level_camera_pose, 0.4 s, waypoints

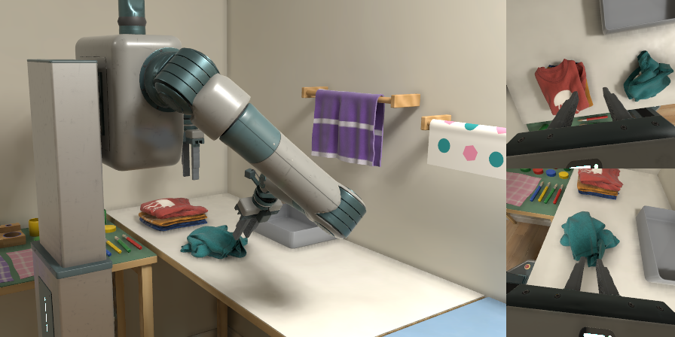R -31 544 1658, -36 77 53, 83 0 55, 27. L -220 429 1976, 1 100 0, 55 -1 -84, 60. Base. Camera 631, 0 20 98, 100 -1 0
R492636664464577553583500555027 L445607744501600500555499416060 B500500500

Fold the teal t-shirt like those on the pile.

R488641672465577553583500555027 L445607744501600499556499417060 B500499500
